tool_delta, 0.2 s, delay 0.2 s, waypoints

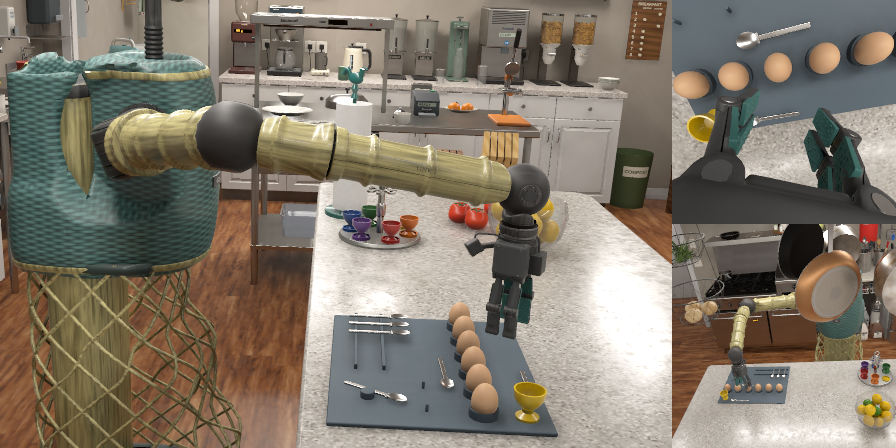R 319 546 1338, 0 100 1, 48 -1 87, 66. Base. Camera 665, 1 28 96, 100 -4 0

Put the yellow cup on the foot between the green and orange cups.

R443417499501500495500 B500500500
